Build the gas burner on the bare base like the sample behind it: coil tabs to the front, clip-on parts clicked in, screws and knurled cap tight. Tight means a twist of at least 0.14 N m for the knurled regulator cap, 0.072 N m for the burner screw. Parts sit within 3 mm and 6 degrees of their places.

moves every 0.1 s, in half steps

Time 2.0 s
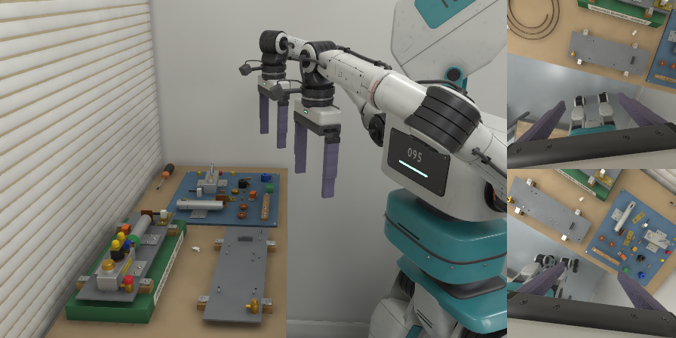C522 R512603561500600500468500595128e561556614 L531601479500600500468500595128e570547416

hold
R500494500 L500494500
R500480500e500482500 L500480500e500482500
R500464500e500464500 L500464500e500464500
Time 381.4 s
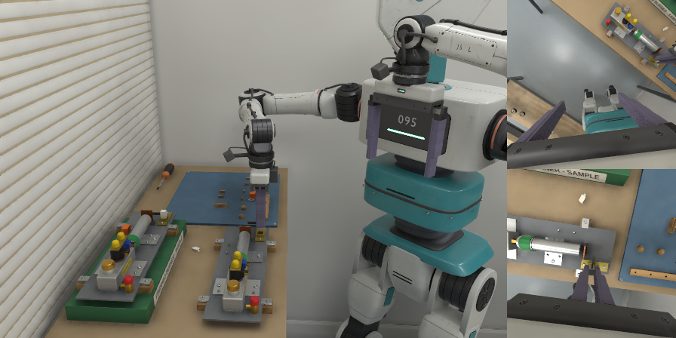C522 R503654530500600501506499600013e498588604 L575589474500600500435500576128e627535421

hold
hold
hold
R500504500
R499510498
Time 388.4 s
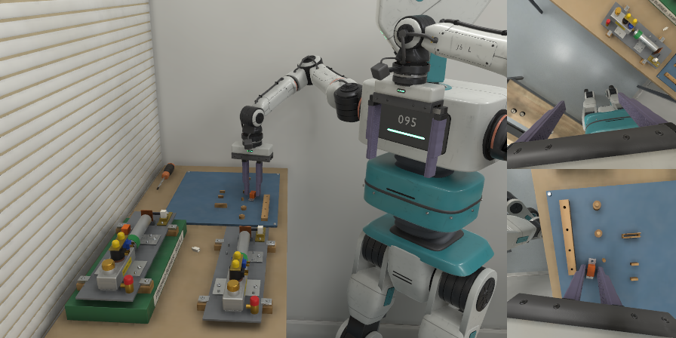C522 R497664600500600500404500528029e548568648 L575589474500600500435500576128e627536421

R500504500
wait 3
R500500500500500500471
hold
hold
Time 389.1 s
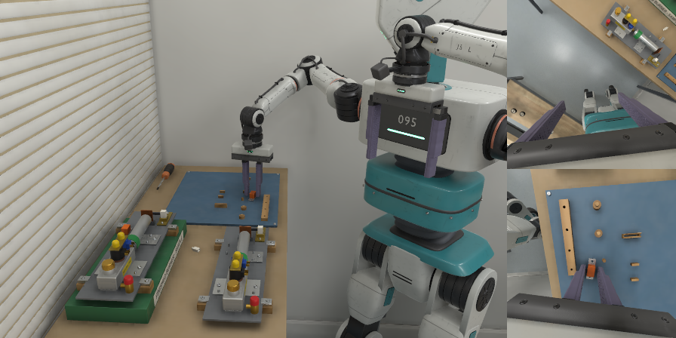C522 R497664600500600500404500528029e547568648 L575589474500600500435500576128e627536421

hold
hold
hold
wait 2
R499478496
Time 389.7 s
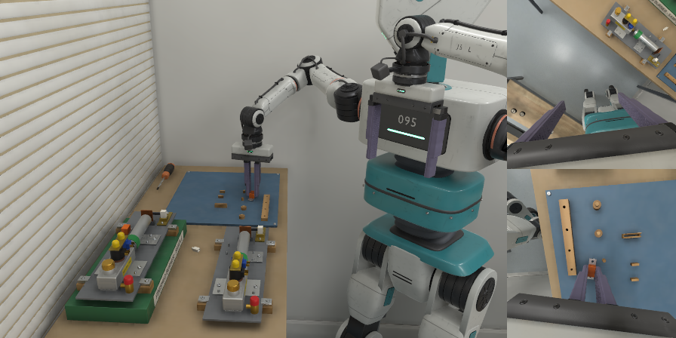C522 R497663600500600500404500528017e547568648 L575589474500600500435500576128e627536421

R499458487500498500500
R494452455500496500500
R486456421500494500500
R480464394500494500500
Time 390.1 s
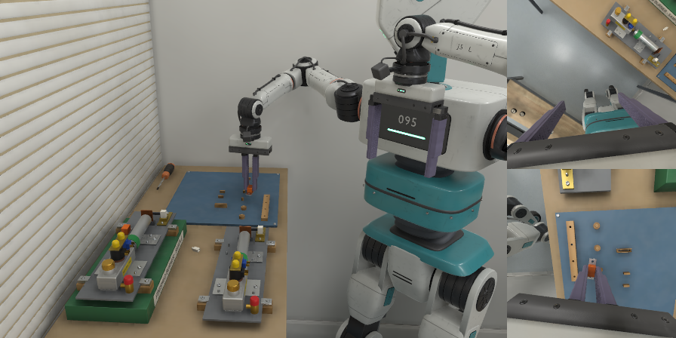C522 R495653588500600500403500525017e542569646 L575589474500600500435500576128e627536421

R477472379500492500500
R478476376500490500500
R477480373500490500500
R477482373500490500500
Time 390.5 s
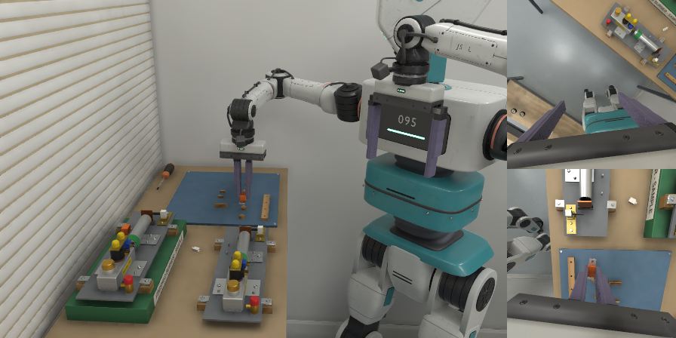C522 R490648560500600501402500518017e518577633 L575589474500600500435500576128e627535421

R477482371498490500500
R477482371498490501500e416520394
R477484371498490501500e429512386
R477486373500492502500
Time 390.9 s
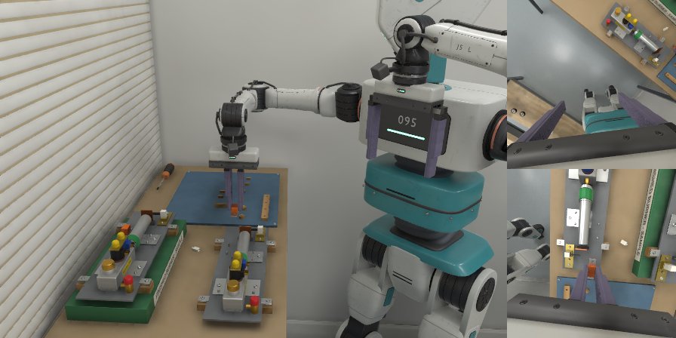C522 R485645533500600500401500511017e500583609 L575589474500600500435500576128e627536421

R480496376500492500500
R482514395498492501500
R486532421498494501500
R493542459
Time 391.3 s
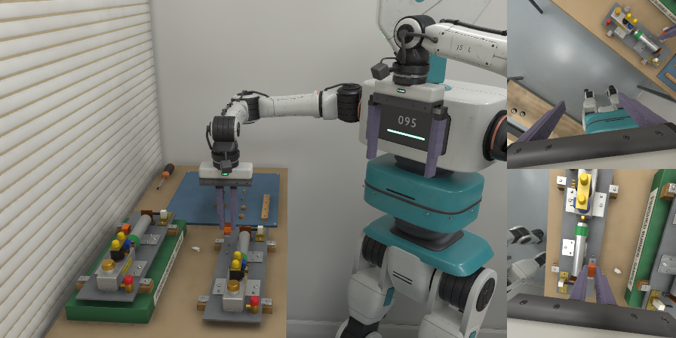C522 R482649512500600501400500506017e492586587 L575589474500600500435500576128e627536421

R497544487
R500536500
R500524502
R500512502
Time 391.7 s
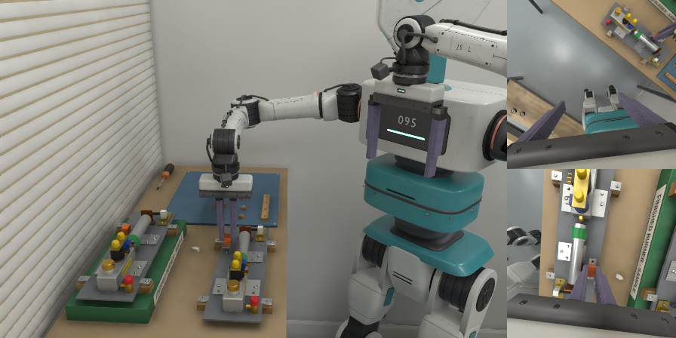C522 R482655512500600500400500506017e493589586 L575589474500600500435500576128e627536421

R500508502
hold
hold
hold
R500504500
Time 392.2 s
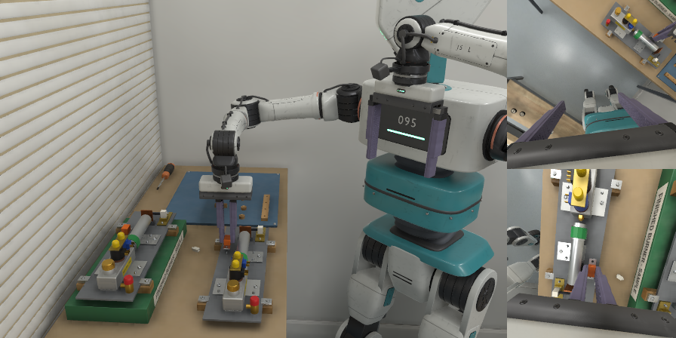C522 R481656512500600500400500506017e493589586 L575589474500600500435500576128e627536421

R500508500
R500510502
R500508500
R500508500
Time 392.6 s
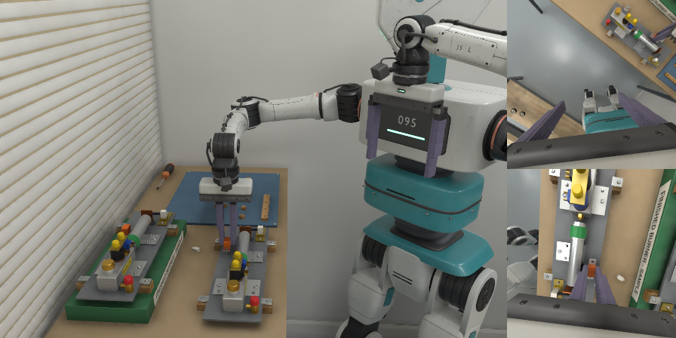C522 R481658512500600500400500506017e493590586 L575589474500600500435500576128e627536421

R500510500
R500512500
R502512500
hold
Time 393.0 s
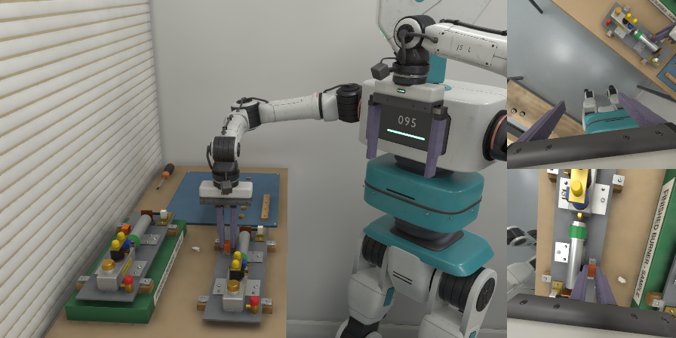C522 R482660512500600500400500506017e493591586 L575589474500600500435500576128e627536421

hold
hold
R500508502
R500514502
R500520502
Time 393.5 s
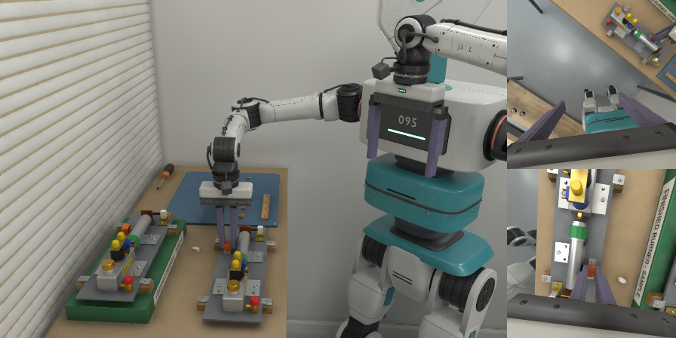C522 R482660512500600500400500506017e493591586 L575589474500600500435500576128e627536421

R500526502
R500530502
R500534502
hold
hold
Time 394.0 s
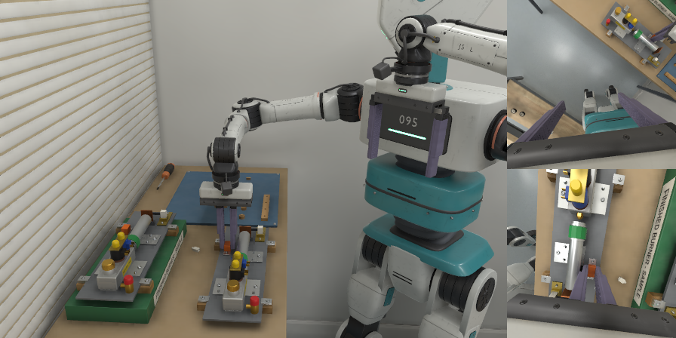C522 R481660512500600500400500506017e493591586 L576589474500600500435500576128e627536421

R501522502
R501512502
R501504502
R501498502
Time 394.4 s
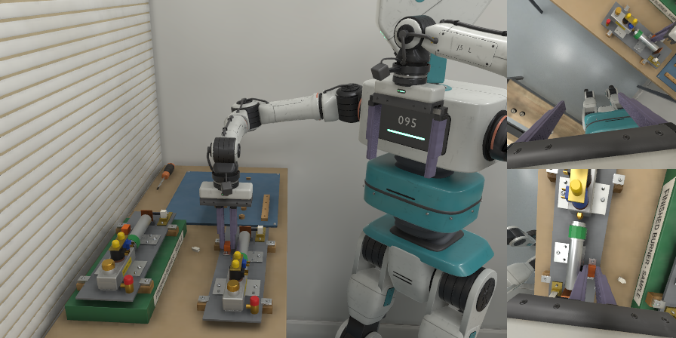C522 R481660512500600500400500506017e493591586 L575589474500600500435500576128e627536421

R500496502
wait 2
R501496502502500500510
R501496502502500500508
hold
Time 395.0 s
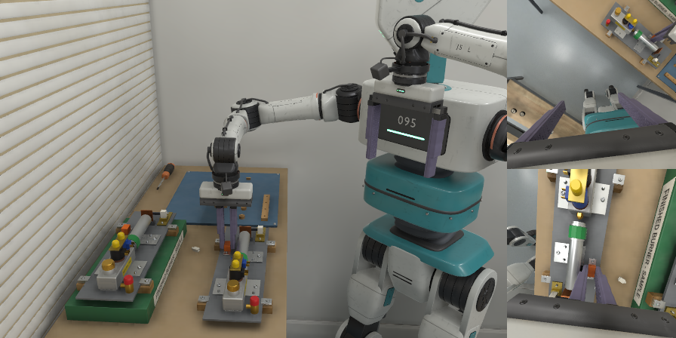C522 R481660512500600500400500506017e493591586 L575589474500600500435500576128e627536421

hold
R500496500
hold
hold
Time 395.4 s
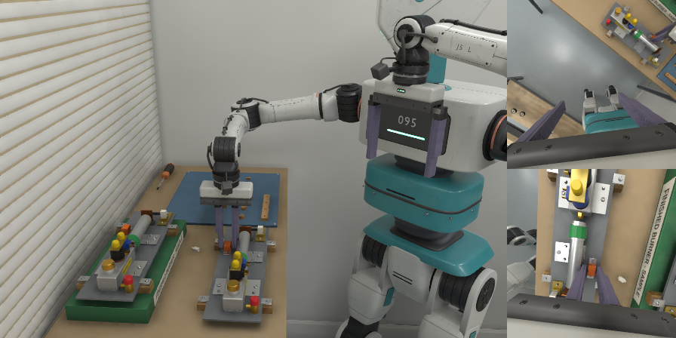C522 R482660512500600500400500506025e493591586 L575589474500600500435500576128e627536421

hold
R500478500
R500454500
R500428500e496468499
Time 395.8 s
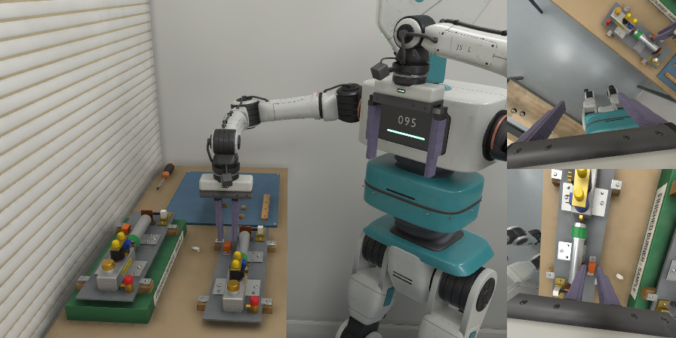C522 R482653512500600500400500506025e493589586 L575589474500600500435500576128e627536421

R504410499e495460495
R527398492
R556400482
R582416474
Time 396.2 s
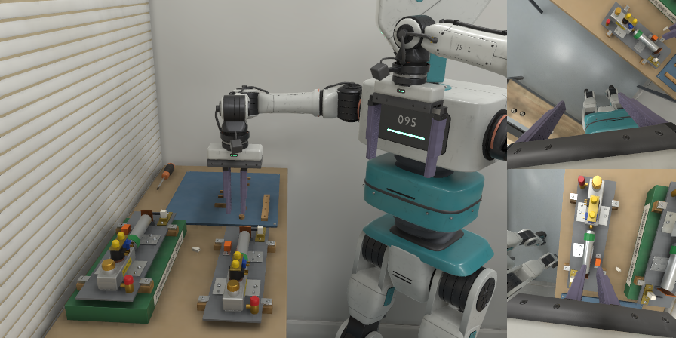C522 R490632509499600500400499506025e492581584 L575589474500600500435500576128e627536421

R597434472e495462462 Le500500500
R593450473e498454465
R580462476500500498500e500462465
R562474482e501470469
